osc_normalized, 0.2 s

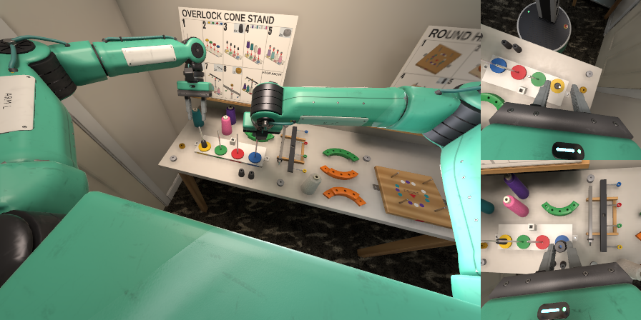R 537 64 182, 45 8 -89, 18 -98 0, 24. L 554 312 189, -47 -8 -88, -18 98 0, 42. Base. Camera 125 22 588, 56 16 -81, 27 -96 0

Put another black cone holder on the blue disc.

[0.047, 0.035, -0.014, 0.000, 0.000, 0.000, 1.00, -0.006, 0.000, 0.002, 0.000, 0.000, 0.000, 0.24, 0.000, 0.000, 0.000]
